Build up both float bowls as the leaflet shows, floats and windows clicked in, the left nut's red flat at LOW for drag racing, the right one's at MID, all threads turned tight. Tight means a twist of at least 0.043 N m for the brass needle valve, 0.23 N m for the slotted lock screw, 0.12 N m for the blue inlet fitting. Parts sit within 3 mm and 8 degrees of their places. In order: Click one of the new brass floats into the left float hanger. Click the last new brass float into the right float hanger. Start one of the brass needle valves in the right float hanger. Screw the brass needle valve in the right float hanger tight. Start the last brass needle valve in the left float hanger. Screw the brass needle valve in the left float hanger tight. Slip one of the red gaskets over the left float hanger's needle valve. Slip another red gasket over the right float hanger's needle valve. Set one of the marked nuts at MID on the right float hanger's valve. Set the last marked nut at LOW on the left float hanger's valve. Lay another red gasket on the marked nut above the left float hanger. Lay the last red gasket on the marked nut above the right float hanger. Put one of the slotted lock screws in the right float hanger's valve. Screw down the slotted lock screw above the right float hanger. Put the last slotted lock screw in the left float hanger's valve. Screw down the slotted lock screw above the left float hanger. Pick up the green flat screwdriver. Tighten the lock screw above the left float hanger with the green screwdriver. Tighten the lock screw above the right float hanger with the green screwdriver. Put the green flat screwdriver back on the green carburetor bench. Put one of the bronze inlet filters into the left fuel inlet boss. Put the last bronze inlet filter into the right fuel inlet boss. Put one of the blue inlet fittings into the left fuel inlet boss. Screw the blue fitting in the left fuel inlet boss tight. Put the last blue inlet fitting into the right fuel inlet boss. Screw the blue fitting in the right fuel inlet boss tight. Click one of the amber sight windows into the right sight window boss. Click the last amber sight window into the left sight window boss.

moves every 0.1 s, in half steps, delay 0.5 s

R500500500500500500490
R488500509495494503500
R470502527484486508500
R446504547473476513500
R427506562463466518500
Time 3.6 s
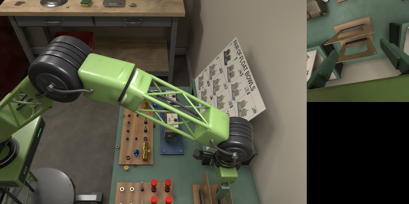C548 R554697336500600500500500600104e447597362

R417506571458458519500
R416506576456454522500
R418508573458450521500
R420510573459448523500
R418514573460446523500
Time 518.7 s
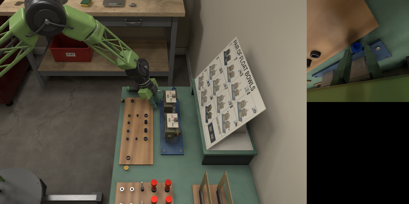C548 R509744460541589481543500590030e410604444

hold
hold
R500510500498500498500
R500518498497502496500
R500520498497502496500
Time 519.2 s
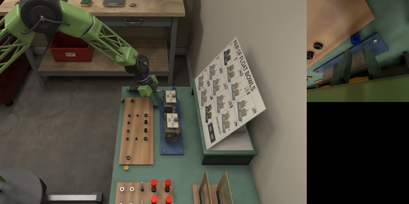C548 R509740460541589481543500590030e408600443

R500514498
R500514500
R502514500
R500512500
R500510500
R500508500
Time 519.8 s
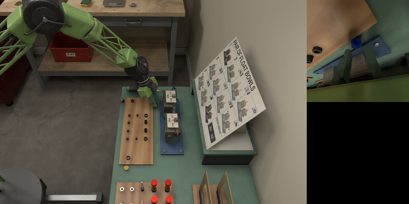C548 R508743459543588479544501590030e409602444

hold
R500502500
R500502500498500500485
hold
R500502500500500500500
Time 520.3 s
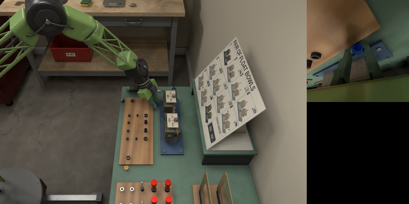C548 R508746459543588479544501590030e410604445

hold
hold
hold
R498486500
R496474501
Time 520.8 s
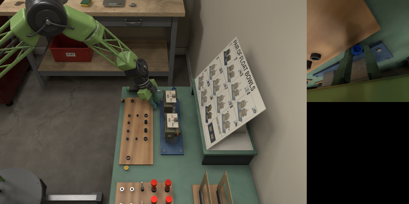C548 R508747459543588478544501590027e410605445

R494470499
R496476499
R498484500
hold
hold
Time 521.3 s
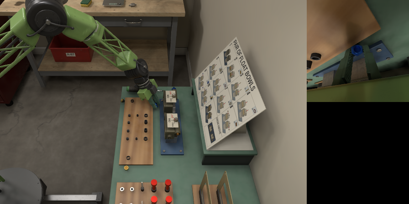C548 R508746459543588478544501590026e409604445

hold
R482498491
R460496482
R440490473
R433492473
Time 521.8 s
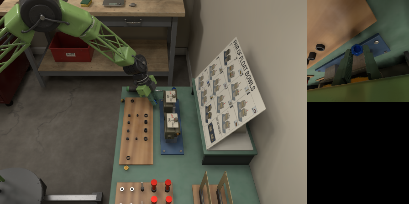C548 R507740460543588478544501590026e407600444

R440500475
R455510480
R473520489
R491524496
R498516500
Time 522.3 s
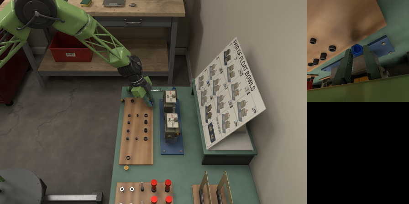C548 R499739456544587478544501590026e404595442

R500504500
hold
hold
R500504500
R500506500
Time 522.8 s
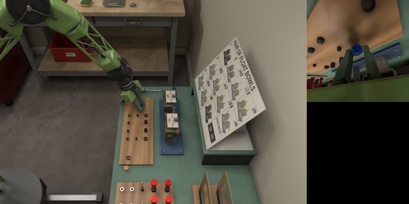C548 R489743452543588478544501590026e401592441

R502506500
R502504500500500500510
R500502500500500500506
hold
hold
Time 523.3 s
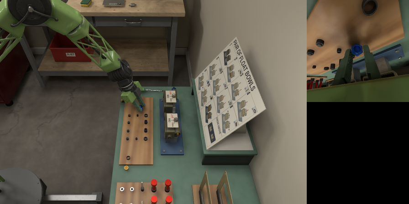C548 R489743452543588478544501590026e402592441

hold
hold
R498486500500502502500
R496472501499506504486
R497476496498512509500
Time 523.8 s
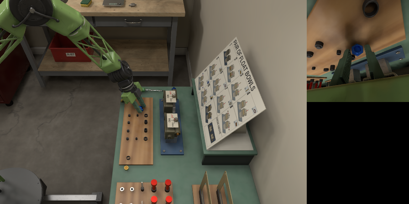C548 R489744452543588478544501590032e402593442

R501492494499516515500
R503500493504518520500
R501500496509518523500
R501502496513516526500
R502502498518516527500
R501500496522514528500
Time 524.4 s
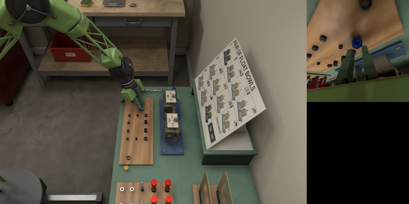C548 R489740451537589475549504587018e401591441

R502502498528512527500
R502502498529510523500
R502500500526508517500
R502500500521506512500
R500500500516504509500
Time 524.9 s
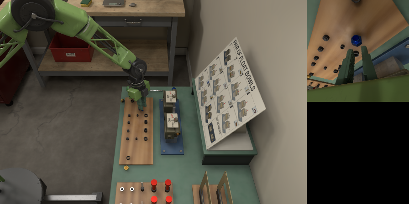C548 R489740450511598482561508579018e405595437

R500500500509502506500
hold
hold
hold
R498514502
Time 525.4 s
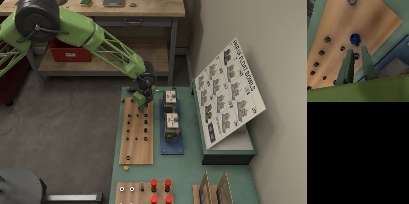C548 R490740450494600504566501575018e411598427

R497526505500498500500
R496526503
R496516501
R498514502
R498514502
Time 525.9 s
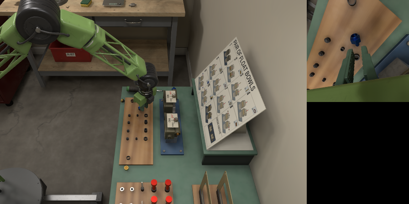C548 R490741450492599507567500574018e412599425

R500510500
hold
R500500500
R498500500502500500482
hold
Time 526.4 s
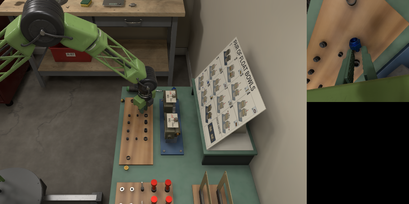C548 R489747451492599507566500575018e414602426

hold
hold
hold
hold
hold
hold
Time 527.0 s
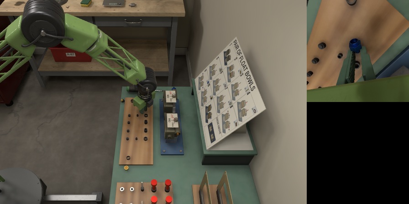C548 R489747451492599508566499575011e414603426

R503476495498500500500
R507452486498504500500
R516438458496514499500
R524442428491522498500
R521454404488526500500
R511466394486528503500
R506478389486530503500
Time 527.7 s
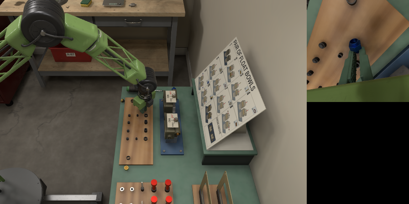C548 R489745450492599507566500575010e414602426

R500480388486530503500
R499482386486530503500
R504484387484530501500
R521484392484532499500
R541484402483532495500
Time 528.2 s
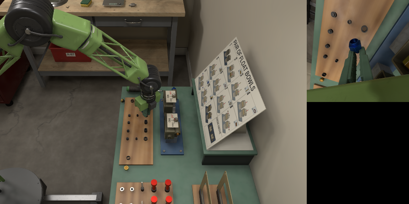C548 R493731430493600501580506560010e411594414

R569488419482528491500
R590488441483526487500
R602490457484524483500
R602492467486520480500
R585494485489516484500
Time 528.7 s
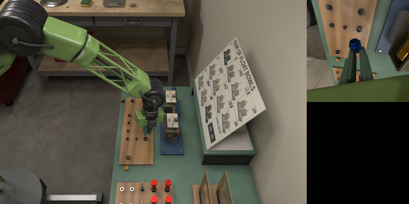C548 R495726399490599490594513532010e411592399

R564496501491512487500
R537498521496506491500
R514500530
R504500520
hold
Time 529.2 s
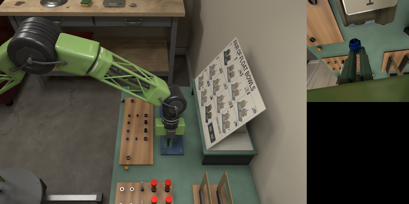C548 R516723383496598479600505508010e420604394

R500500500500500500500
hold
R498500502
R499502504
R500502508498502500500
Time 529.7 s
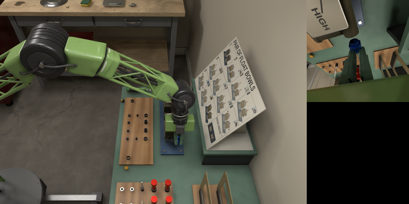C548 R528722386502597474600498500010e423610398

R500502510
R500502512
R500500510
R500500512
R500500510
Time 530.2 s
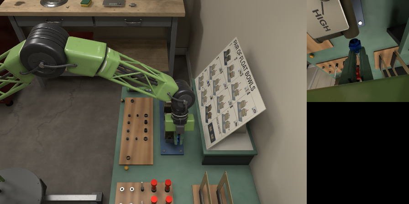C548 R528722386502596474600498500010e423610398

R500500510
R500500500
hold
hold
hold
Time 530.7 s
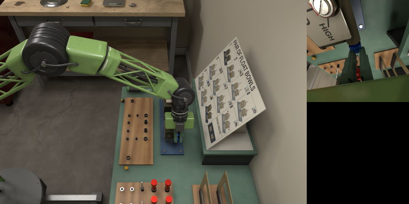C548 R528723389502596473600498499010e423610400

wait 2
R496500501501500516500
R494500501500500533500
R492498502499500537500
R494500501499500535500
R494500501501500535500
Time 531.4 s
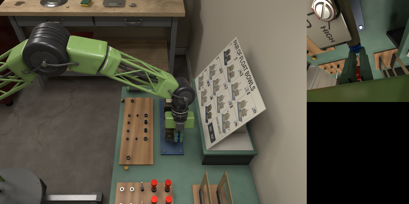C548 R528723389502596473600498499010e423610400

R494500501499500537500
R494500501499500535500
R494500501498500533500
R494500501500500520500
hold
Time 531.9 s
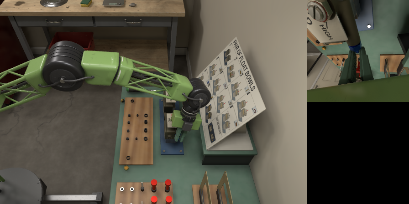C548 R527722389474593473596527500010e432626400

hold
R497502496500500502500
R496502493
hold
hold
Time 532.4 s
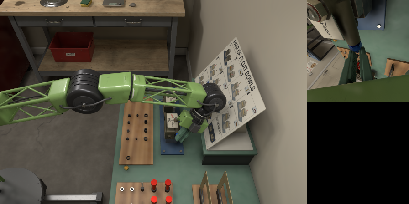C548 R526722389451583473586551500010e442655400

R498502498
R496502501500500500510
R498502500500500500508
hold
hold
hold
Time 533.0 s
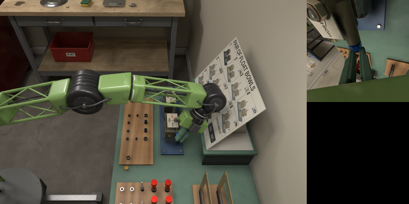C548 R526722389451583473586551500010e442656400

hold
hold
R504484489509488496500
R506470480523474491515
R503470485541468492500
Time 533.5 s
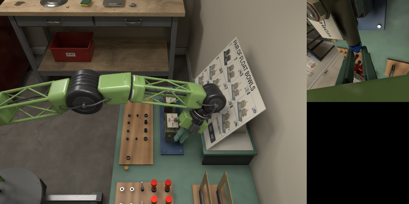C548 R526722389451583473586551500018e442655400

R504488497556464495500
R505496503562462492500
R501492506563462489500
R501492506562464485500
R503496505561466480500
R501490506562466473500
